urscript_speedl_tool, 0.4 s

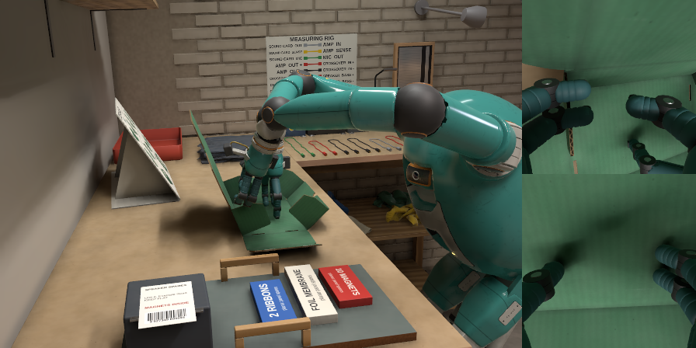R 17 437 1251, -1 100 1, -16 -1 99, 79, tips 0 -49 145, 12 47 146, -12 47 146. L -60 364 1124, -39 86 32, -1 -35 94, 26, tips 0 22 129, 12 -22 131, -12 -20 129. Base. Camera 455, -1 27 96, 100 3 0

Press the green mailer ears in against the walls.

speedl(in_tool([0.000, 0.000, 0.000, 0.00, 0.00, 0.00]), a=5) # right
rq_move(81) # right
set_thumb([0.000, 0.000, 0.000]) # right
set_index([0.000, -0.001, 0.003]) # right
set_middle([0.000, 0.000, 0.000]) # right
speedl(in_tool([-0.081, 0.002, -0.005, 0.00, 0.01, 0.01]), a=5) # left
rq_move(201) # left
set_thumb([0.000, 0.000, 0.000]) # left
set_index([0.000, 0.000, 0.000]) # left
set_middle([0.000, -0.002, 0.000]) # left
set_base([0.000, 0.000, 0.000])
